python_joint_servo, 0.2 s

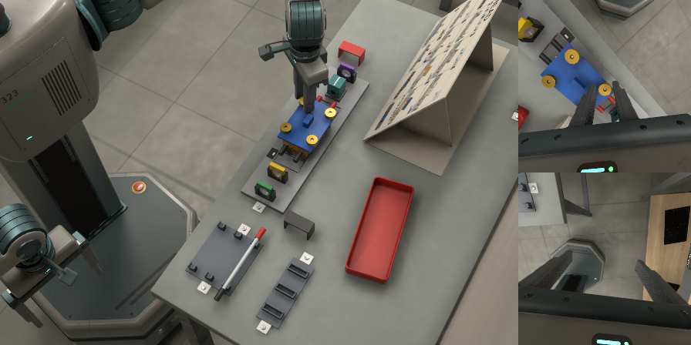R joints 96 50 -80 133 -77 98 -96, 436 -221 1024, 0 0 -100, 0 -100 0, 128. L joints 108 81 -106 126 93 -90 113, 431 445 952, 0 0 -100, -93 38 0, 33. Torso joints 677. Base. Camera 1054 -260 2198, -39 34 -86, 72 69 -5
right.servo_j([1.684, 0.878, -1.401, 2.319, -1.342, 1.709, -1.677])
right.gripper.move(0.128)
left.servo_j([1.882, 1.414, -1.852, 2.202, 1.625, -1.564, 1.965])
left.gripper.move(0.033)
torso.move(0.677)
base.move(0.000, 0.000, 0.000)

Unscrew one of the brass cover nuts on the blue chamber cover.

left.servo_j([1.856, 1.416, -1.823, 2.202, 1.623, -1.570, 1.301])
left.gripper.move(0.039)
